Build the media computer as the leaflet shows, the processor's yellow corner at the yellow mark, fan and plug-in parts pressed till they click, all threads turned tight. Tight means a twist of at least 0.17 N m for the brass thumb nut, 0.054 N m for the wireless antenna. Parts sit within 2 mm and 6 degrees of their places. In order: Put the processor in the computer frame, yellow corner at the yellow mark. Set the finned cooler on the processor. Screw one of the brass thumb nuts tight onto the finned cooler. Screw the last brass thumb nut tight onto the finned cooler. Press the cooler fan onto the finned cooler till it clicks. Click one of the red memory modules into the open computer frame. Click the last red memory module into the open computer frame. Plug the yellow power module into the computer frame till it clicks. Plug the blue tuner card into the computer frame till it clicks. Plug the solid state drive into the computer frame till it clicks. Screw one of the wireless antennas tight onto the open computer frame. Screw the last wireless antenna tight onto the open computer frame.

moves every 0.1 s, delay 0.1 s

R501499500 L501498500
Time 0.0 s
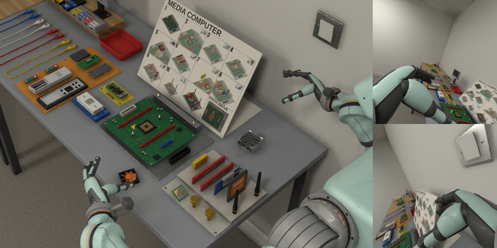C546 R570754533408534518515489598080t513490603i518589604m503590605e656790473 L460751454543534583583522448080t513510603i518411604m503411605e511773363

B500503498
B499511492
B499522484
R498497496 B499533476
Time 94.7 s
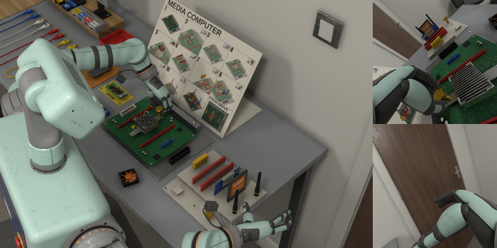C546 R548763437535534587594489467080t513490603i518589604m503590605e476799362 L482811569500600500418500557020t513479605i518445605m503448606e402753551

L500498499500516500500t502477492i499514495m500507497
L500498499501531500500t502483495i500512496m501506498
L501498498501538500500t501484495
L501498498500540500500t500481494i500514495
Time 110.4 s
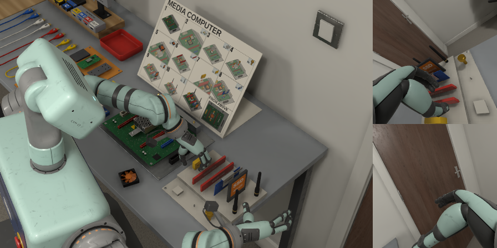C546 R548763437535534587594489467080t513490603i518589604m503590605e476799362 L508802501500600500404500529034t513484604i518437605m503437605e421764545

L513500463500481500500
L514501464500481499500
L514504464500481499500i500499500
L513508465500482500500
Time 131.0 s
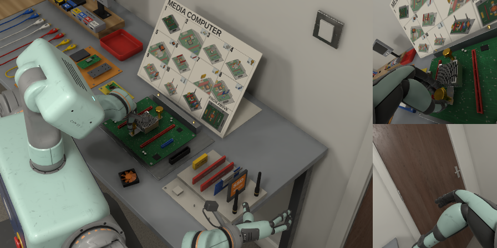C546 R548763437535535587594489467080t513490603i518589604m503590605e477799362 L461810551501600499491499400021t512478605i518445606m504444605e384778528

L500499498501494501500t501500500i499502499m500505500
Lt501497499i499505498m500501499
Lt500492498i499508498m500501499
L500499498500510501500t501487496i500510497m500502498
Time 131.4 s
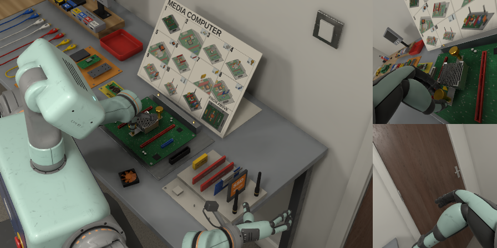C546 R548763437535534587594489467080t513490603i518589604m503590605e477799362 L461810551500600501511500401018t513478605i518447606m504447605e392787521

L500499498500531501500t500488497
L499499499499548500500i499511497m500503499
L499499499499555500500t501488497m500504499
L499499499499556500500
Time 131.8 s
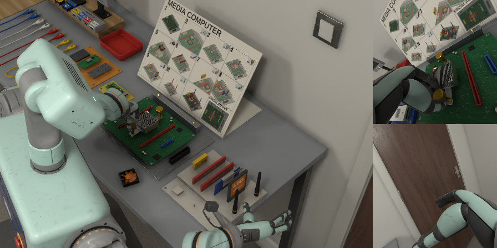C546 R548763437535534587594489467080t513490603i518589604m503590605e477799362 L462811551500600500461500408016t513476604i518447606m504447605e380771533

L499499498499557500500
L499499498499554500500t500488497
L499499498499546499500
L499500498499541499500
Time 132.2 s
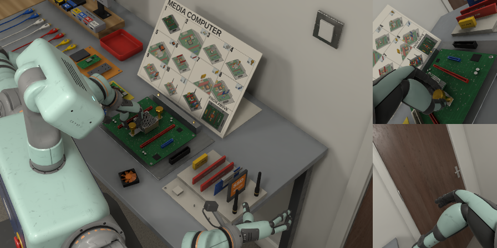C546 R548763437535534587594489467080t513490603i518589604m503590605e477799362 L462811550499600500406499466016t512476604i518447606m503447605e371742544

L499499499500537500500
L498499501501531500500
L499499501500529500500e504506502
L499499501499530500500e496529497
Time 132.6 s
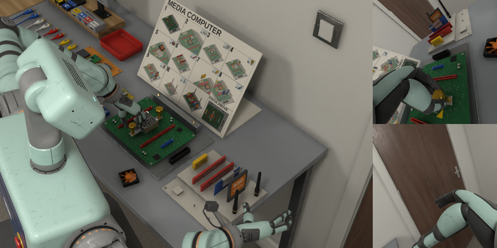C546 R549763437535534587594489467080t513490603i518589604m503590605e477799362 L461811550499600501401499517016t512476604i518447606m503447605e380724550

L499499500499538500500
L499499500500548500500
L500499500499554500500
L500499499499556500500
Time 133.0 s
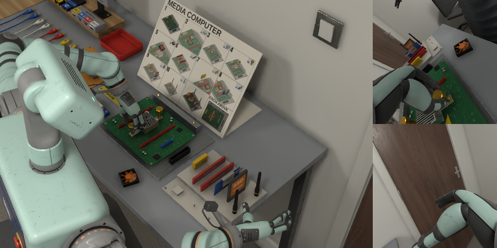C546 R548763437535534587594489467080t513490603i518589604m503590605e476799362 L461811550500600501430499572016t513476604i518447606m503447605e381737550

L500499499500557500500
L500499499500556500500t499489497
L501499499500539500500t500495499i500504499m500502499
Lt501500500i500499500m500499500
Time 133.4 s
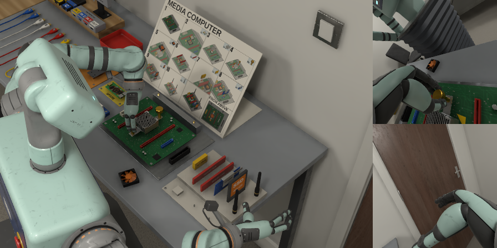C546 R548763438535535587594489467080t513490603i518589604m503590605e477799362 L461811550500600500497500600016t512476604i518448606m503447605e397746553

L500499498501486501500t500501500i500499500
L500499498500461501500t499501500i500498500m500498500
L500498499500448500500t499501500i500498500m500497500
L500498499501445499500t500503500i500496500m500495500
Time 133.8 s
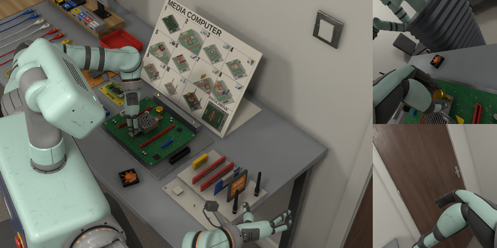C546 R548763437535534587594489467080t513490603i518589604m503590605e476799362 L461811550499600500482500598020t513479605i518446606m503446605e395745552

L500498499501445499500t500504500i500494499
L500498499500445499500t500502500i500496499e472469494
L500498499500452499500i500498499
L500498499500462499500t500499500
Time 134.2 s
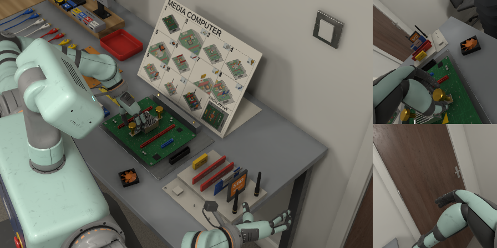C546 R548762437535534587594489467080t513490603i518589604m503590605e477799362 L461811550499600501411499545028t512481605i518440605m503441605e380735549

L500498499500468499500i500501500
L501498497500470499500
L501498496499467499500e481524489
L500498498500462500500
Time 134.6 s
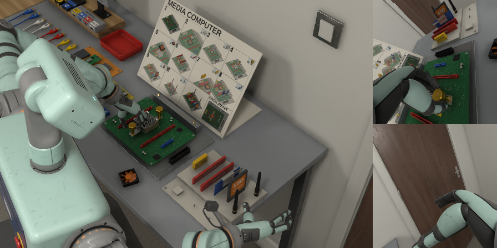C546 R548763437535535587594489467080t513490603i518589604m503590605e477799362 L462811550499600500400499497027t512481605i518441605m503441605e378726549

L499498502501457500500
L500498502502451500500
L500498501502446500500
L501497501501445500500
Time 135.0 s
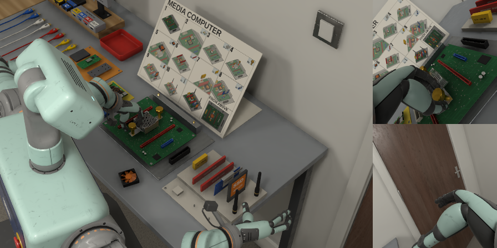C546 R548762437535534587594488467080t513490603i518589604m503590605e477799362 L461811550500600499425499434027t512481605i518441605m503441605e371748541

L501498500501444500500t500495500i500505500m500505500
L500499499501444501500t500494500
L501498498501453501500t500494500i500505500m500505500
L501498497501475501500t501500500i500505500m500505500
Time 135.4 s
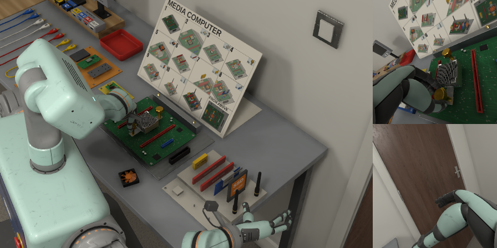C546 R548763437535535587594489467080t513490603i518589604m503590605e477799362 L461811551501600499498499400020t512478605i518445605m503445605e384777529

L501499498501492502500i500501500m500505500
L500499499t501498499i500502499m500501499
L500499499500508501500t501492499i500505499m500501499
L500499499500530500500t501487497i499507498m501502498
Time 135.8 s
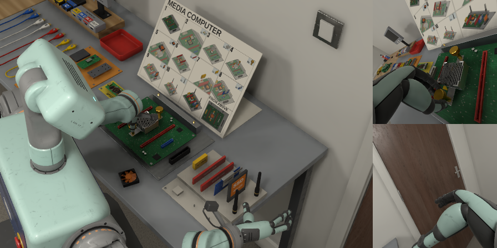C546 R548763437535534587594489467080t513490603i518589604m503590605e477799362 L461810551500600500511500401018t513478605i518446606m503447605e393787521

L499499499500548500500m501503499
L499499499499556500500t500487497i499507498m500504499
L499499499499557500500t499487496i500508497
L499499498499557500500t499486496i500509497
